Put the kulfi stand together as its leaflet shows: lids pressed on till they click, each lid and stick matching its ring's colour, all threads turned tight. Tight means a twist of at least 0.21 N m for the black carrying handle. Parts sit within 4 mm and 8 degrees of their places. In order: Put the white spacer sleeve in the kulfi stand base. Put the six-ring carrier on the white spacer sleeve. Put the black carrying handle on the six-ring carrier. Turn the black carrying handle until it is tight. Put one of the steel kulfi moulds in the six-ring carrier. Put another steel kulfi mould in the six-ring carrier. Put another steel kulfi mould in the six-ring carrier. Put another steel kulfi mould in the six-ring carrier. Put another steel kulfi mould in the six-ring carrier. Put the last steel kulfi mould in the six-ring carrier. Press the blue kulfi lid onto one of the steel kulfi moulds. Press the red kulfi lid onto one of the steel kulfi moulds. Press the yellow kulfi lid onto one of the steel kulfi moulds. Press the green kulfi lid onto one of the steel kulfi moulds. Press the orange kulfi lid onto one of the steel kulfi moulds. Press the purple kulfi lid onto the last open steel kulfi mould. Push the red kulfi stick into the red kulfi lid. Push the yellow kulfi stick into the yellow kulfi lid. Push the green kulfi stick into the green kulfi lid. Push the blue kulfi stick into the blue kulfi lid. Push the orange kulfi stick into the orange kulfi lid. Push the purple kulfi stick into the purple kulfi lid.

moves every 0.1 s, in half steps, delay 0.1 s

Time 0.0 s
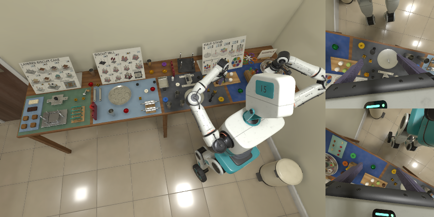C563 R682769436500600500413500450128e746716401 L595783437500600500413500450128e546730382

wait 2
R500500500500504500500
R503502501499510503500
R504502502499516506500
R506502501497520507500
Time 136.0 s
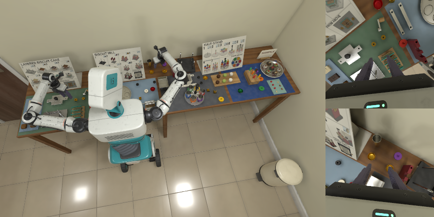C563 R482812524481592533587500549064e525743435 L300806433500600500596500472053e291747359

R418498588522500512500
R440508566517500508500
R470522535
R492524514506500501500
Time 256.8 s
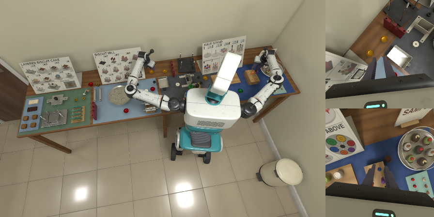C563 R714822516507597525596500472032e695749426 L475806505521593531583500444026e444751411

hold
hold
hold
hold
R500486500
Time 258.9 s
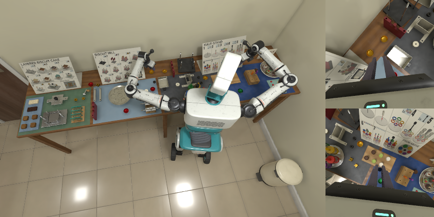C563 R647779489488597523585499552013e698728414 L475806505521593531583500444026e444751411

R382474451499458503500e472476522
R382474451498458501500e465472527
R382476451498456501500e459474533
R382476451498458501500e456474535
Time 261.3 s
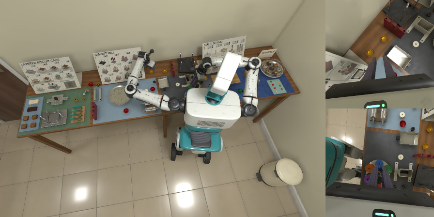C563 R557794451474597497488500599013e649725445 L475806505521593531583500444026e444751411

hold
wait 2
R487502498
R477508498501500502500
R482514497
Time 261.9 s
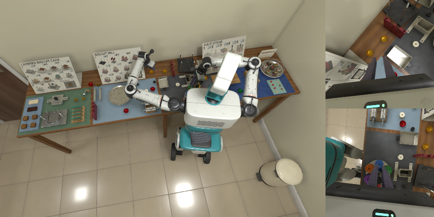C563 R556794451474597497488500599013e648725445 L475806505521593531583500444026e444751411

R492518498
R499520498
R500522500
R500532500e499508503
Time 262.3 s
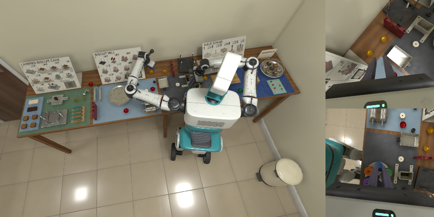C563 R553798450474596497488500599013e646727446 L475806505521593531583500444026e444751411

R500542500e498512504
R500546500e497518507
R500546500e498520508
R500544500e497518507
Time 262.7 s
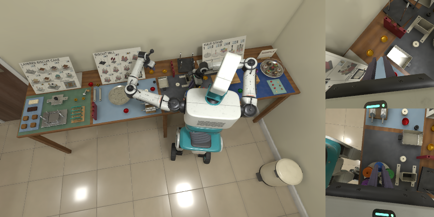C563 R553808450474596497488500599013e645730447 L475806505521593531583500444026e444751411

R500538500e499516506
R500528500e500514504
R500518500e499508503
Re498504501
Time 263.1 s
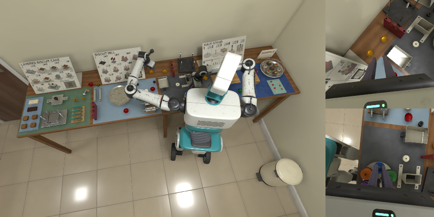C563 R553815450473596497488500599013e644733448 L475806505521593531583500444026e444751411

R500502500
hold
hold
R500502500498500501514
hold
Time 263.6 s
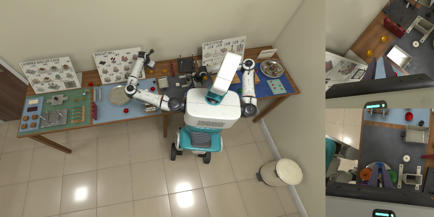C563 R553815450474596497488500599013e644734448 L475806505521593531583500444026e444751411

R500502500500500500500
R500502500
R500492500
R500476500
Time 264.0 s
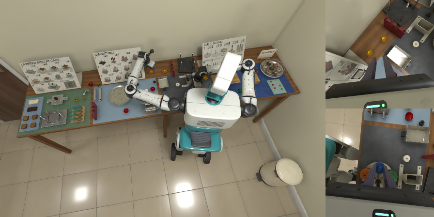C563 R553816450473596497488500599027e644734448 L475806505521593531583500444026e444751411

R503452501
R507426503
R522410510499500498506
R551406518501500497500
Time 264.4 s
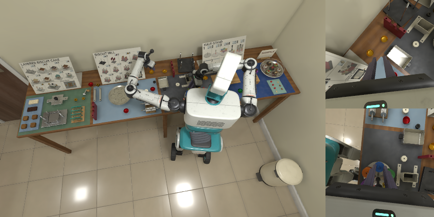C563 R555803451473596497488500599027e648728446 L475806505521593531583500444026e444751411

R582428529500500496500e566470473
R608462537500500493500
R620490541500500493500
R622504542500500493500
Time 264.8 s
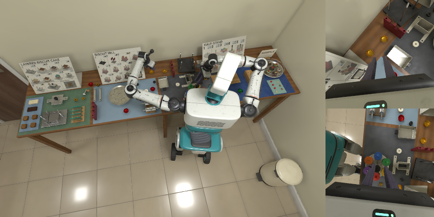C563 R571790456476597498488500599033e660724441 L475806505521593531583500444026e444752411

R624510543500500493500
R624512543500500493500
R624512543499500491500e564514463
R624510543501500490500
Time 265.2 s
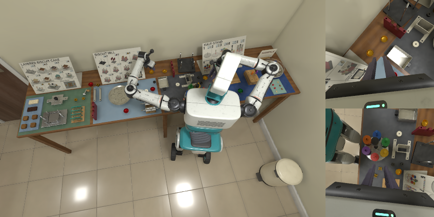C563 R601792466480598498488500599033e682730432 L475806505521593531583500444026e444751411

R624508543502500492500
R624510543502500492500
R625510545502500492500
R624510543499500491500e530512472
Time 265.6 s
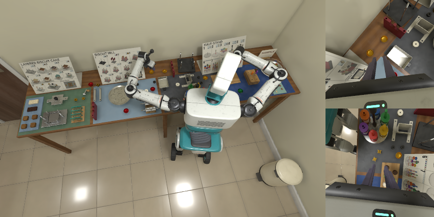C563 R625793475485599499488500599033e691733425 L475806505521593531583500444026e444751411

R624510543499500491500e523508476
R622508544502500492500e519510481
R622508544502500492500e513510487
R624508543502500492500e507508493
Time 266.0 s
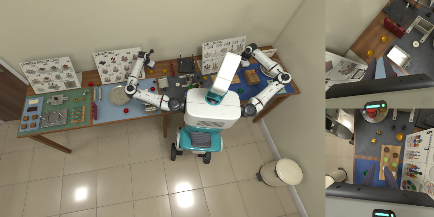C563 R656795485490600499488500599033e697737420 L475806505521593531583500444026e444751411

R624508543502500492500
R623508546502500492500
R622510544502500492500
R622510544502500492500
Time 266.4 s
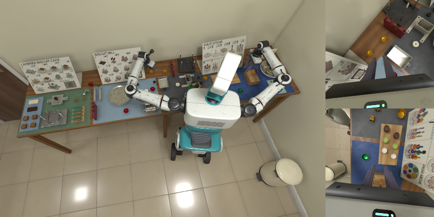C563 R683797494495600499488500599033e696739421 L475806505521593531583500444026e444751411

R607522539502500492500
R581542532502502492500
R551552522
R522546512502500496500
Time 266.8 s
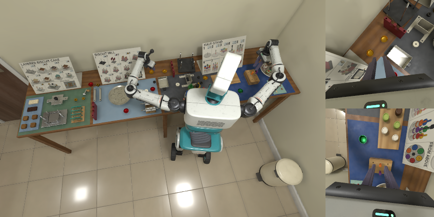C563 R704804501498600499489501599033e691743428 L475806505521593531583500444026e444751411

R504532507
R499518503
R499510503
hold
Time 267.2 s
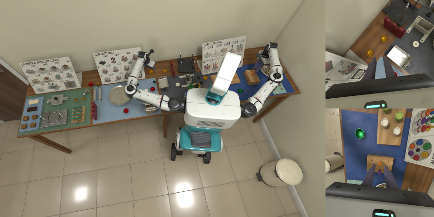C563 R706810502500600500488500599033e692745428 L475806505521593531583500444026e444751411

hold
hold
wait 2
R493514497
R488530496
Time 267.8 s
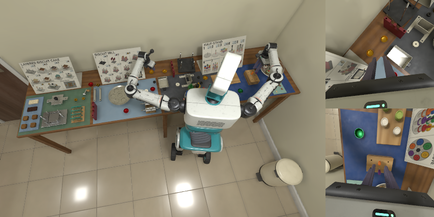C563 R706810502500600500488500599033e692745428 L475806505521593531583500444026e444751411

R491544496
R496550498
R499540498
R500524500
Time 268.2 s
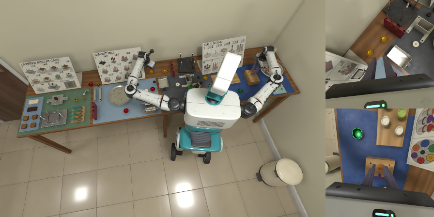C563 R704820501500600500488500599033e694750427 L475806505521593531583500444026e444751411

R500510500
hold
hold
R500500500500500500468
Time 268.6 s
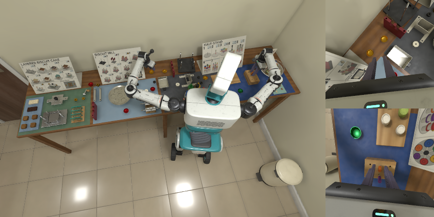C563 R704822501500600500488500599033e694750427 L475806505521593531583500444026e444751411

hold
R500502500
hold
hold
hold
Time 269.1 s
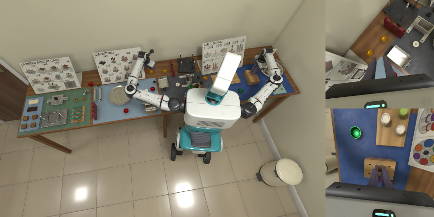C563 R704822501500600500488500599012e694750427 L475806505521593531583500444026e444751411

hold
hold
R500484500
R500464500
R500434500
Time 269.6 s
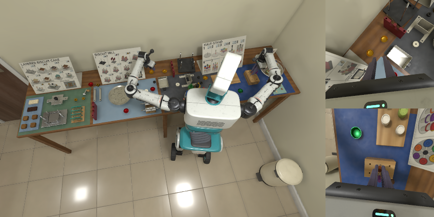C563 R704819501500600500488500599012e694749427 L475806505521593531583500444026e444751411

R493410497e495452496
R471396487e502446487
R445400476
R416434460
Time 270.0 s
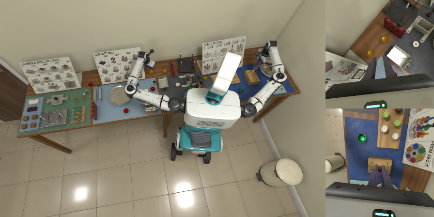C563 R700800499500600501488499599012e694741425 L475806505521593531583500444026e444751411

R393468449
R381488445498500501500
R378494444
R380496443e500486493
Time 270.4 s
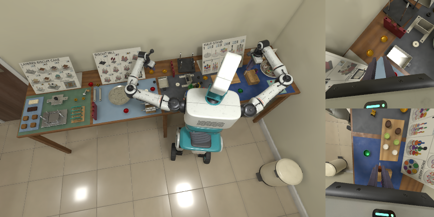C563 R676793489501600501488499599012e698736418 L475806505521593531583500444026e444751411

R380496443
R377496442
R375496443
R376496445
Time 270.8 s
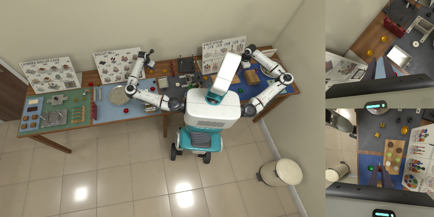C563 R650792476501600501488499599012e697733418 L475806505521593531583500444026e444751411

R378496444e461472532
R375496443e452468537
R375496443e443470540
R376496445e430470543
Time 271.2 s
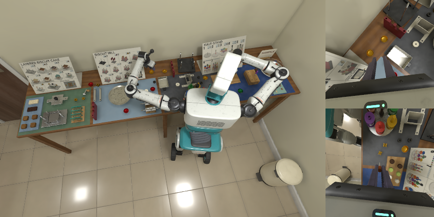C563 R620791463501600501488500599012e685726427 L475806505521593531583500444026e444751411

R378496444
R378496444
R375496443
R375496443e396470530
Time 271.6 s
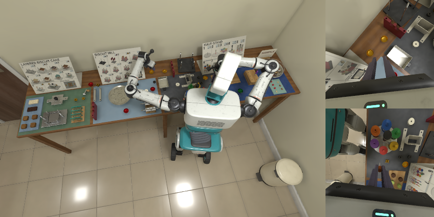C563 R593790451501600500488500599012e666719436 L475806505521593531583500444026e444751411

R378496444e392472520
R391498450e400480513
R407502457
R439514474
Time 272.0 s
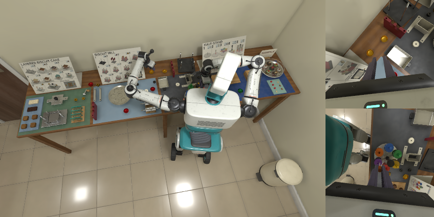C563 R572789441502600500488500599012e648715439 L475806505521593531583500444026e444751411

R472526489
R492524498
R498514501
R500506500
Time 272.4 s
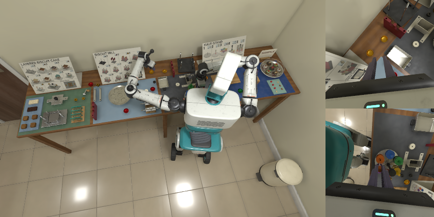C563 R566794438500600500488500599012e640716441 L475806505521593531583500444026e444751411

hold
hold
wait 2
R491508501499500503500
R484516501499500506500
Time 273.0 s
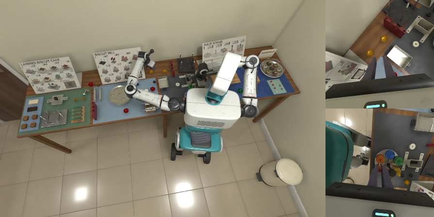C563 R566794438500600500488500599012e640716441 L475806505521593531583500444026e444751411

R488520500499500506500
R497520499
R500526500
R500534500
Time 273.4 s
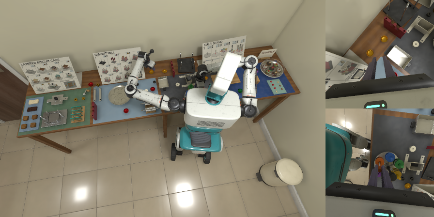C563 R564799438497600499488500599012e640718442 L475806505521593531583500444026e444751411

R500544500
R502552499
R500552500
R500548500
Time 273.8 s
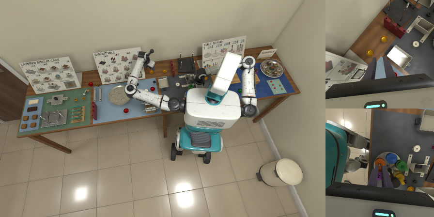C563 R564809438497600499488500599012e639722444 L475806505521593531583500444026e444751411

R500536500
R500522500
R500510500
hold
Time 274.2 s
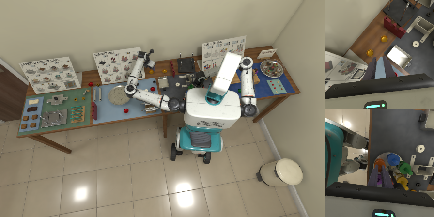C563 R564816438497600499488500599012e637726446 L475806505521593531583500444026e444751411

hold
R500500500
hold
hold
hold
R500500500500500500514
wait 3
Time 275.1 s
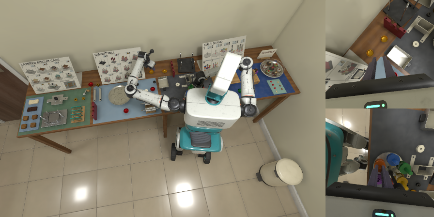C563 R564816438497600499488500599023e637726446 L475806505521593531583500444026e444751411

hold
hold
R500496500
R500484500
R507468500500502500506
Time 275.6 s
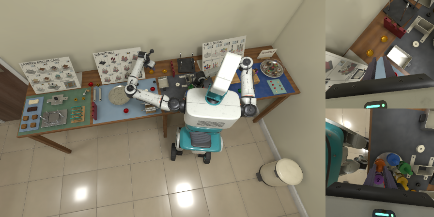C563 R564815438497600499488500599026e638725446 L475806505521593531583500444026e444751411

R523454500500506500500
R551454499500512500500
R588474502501522502500
R615494506499528503500
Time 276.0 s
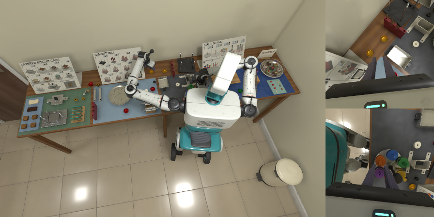C563 R570807438497600500493500600032e645721444 L475806505521593531583500444026e444751411

R623500513499532503500e629500457
R623500520498534501500e624506446
R622500530498534501500e619516438
R620500538500534500500
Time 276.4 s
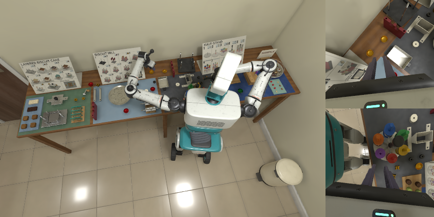C563 R599805441494600501520500598032e679723430 L475806505521593531583500444026e444751411

R619500544500534500500
R617500547500534500500
R615500556502534499500
R614500558502534499500e552526437
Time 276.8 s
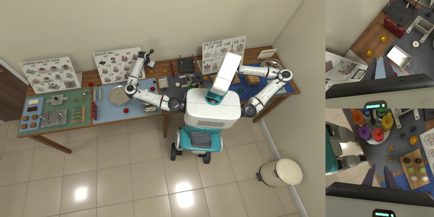C563 R625805451492600503545501590032e699731414 L475806505521593531583500444026e444751411

R612500562503534501500e541522444
R612500567503534501500
R611500568502536499500
R611500568502536499500
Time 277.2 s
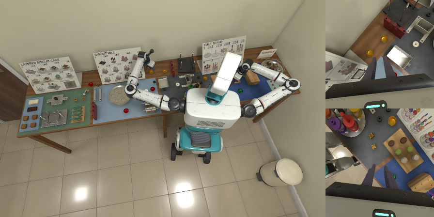C563 R646805462491599506564501577032e705735405 L475806505521593531583500444026e444751411

R611500568502534499500
R611500568503534501500
R611500568504534500500e497500507
R612500570503534498500
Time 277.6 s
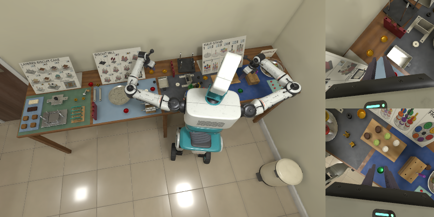C563 R670805477492599509582501558032e707738403 L475806505521593531583500444026e444751411

R610498571503534498500
R609500569503534498500
R609500569503534498500
R604502565503534498500
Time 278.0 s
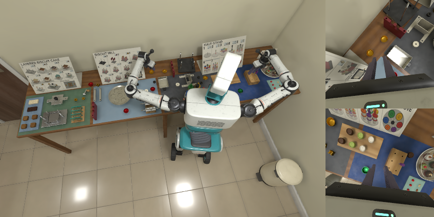C563 R697805493495599512595501532032e703739411 L475806505521593531583500444026e444751411

R593504558503530498500
R571510545503522498500
R537520526503512498500
R515526512
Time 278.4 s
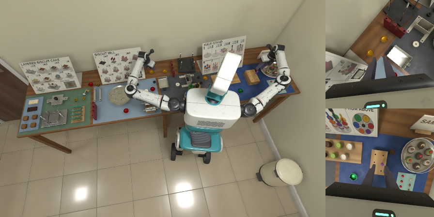C563 R714806503497599514599501513032e697742421 L475806505521593531583500444026e444751411

R506520506
R502512503
hold
hold
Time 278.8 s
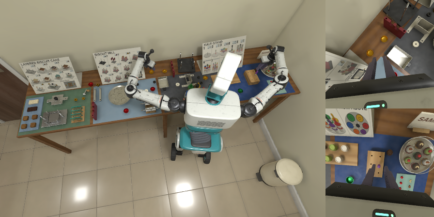C563 R716810504498599515599500512032e697743421 L475806505521593531583500444026e444751411

hold
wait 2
R497516499
R496532500
R497546499
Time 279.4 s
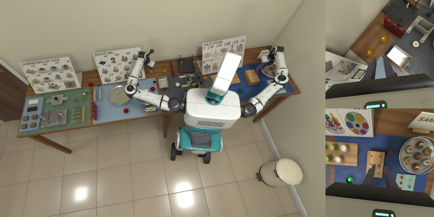C563 R715812504498599515599500512032e698744421 L475806505521593531583500444026e444751411

R500550500
R500540500
R498524501e499500498
Re498494501
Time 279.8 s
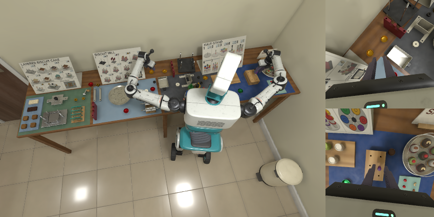C563 R715821504498599515599500512032e698747421 L475806505521593531583500444026e444751411

hold
hold
R502500499500500500468
hold
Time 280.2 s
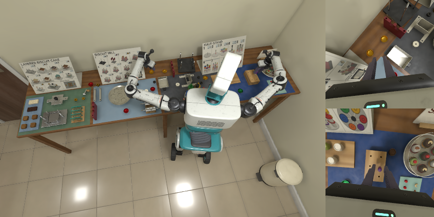C563 R715822504498599515599500512032e698747422 L475806505521593531583500444026e444751411

R500502500
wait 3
R500502500500500500500
hold
hold
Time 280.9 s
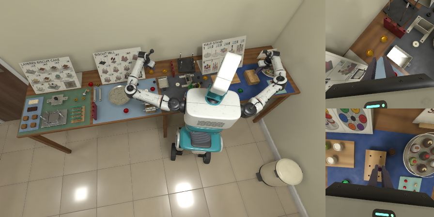C563 R715822504498599516599500512012e698747421 L475806505521593531583500444026e444751411

R500486500
R500468500
R498436501
R494412499
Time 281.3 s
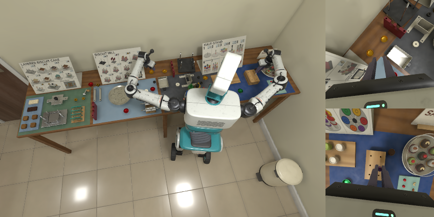C563 R715818504498599516599500512012e698745421 L475806505521593531583500444026e444751411

R475398490500492500500
R450402477500484500500
R421430460498476501500
R397464449498468501500
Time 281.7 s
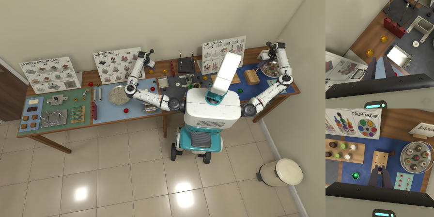C563 R707796501497599516598499520012e699737417 L475806505521593531583500444026e444751411

R385486444498464501500
R381494442498464501500
R381496442497462502500e510494478
R380496443497462502500e503488486
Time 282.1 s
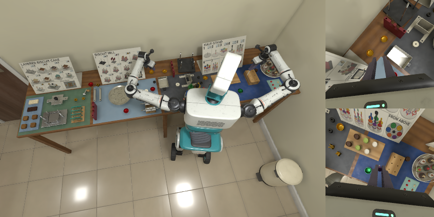C563 R682793489494599515589498545012e704735407 L475806505521593531583500444026e444751411

R380498443497462502500e498488497
R380498443499464503500e495490503
R380496443499464503500e490488511
R379496441497462502500e482480521
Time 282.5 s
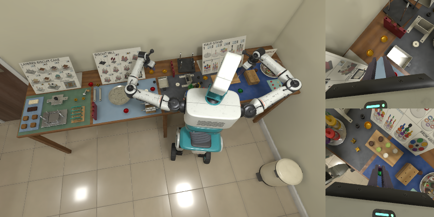C563 R653792475490599512571498571012e704731406 L475806505521593531583500444026e444751411

R379496441497462502500
R380496443499462503500
R381496442499464503500
R381496442497464502500
